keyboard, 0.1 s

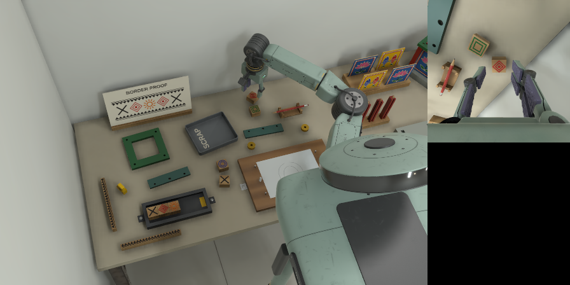R 182 1373 1133, 5 100 8, -77 -1 64, 52. Base. Camera 1446, 2 84 54, 100 -2 0

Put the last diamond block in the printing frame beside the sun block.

> f1
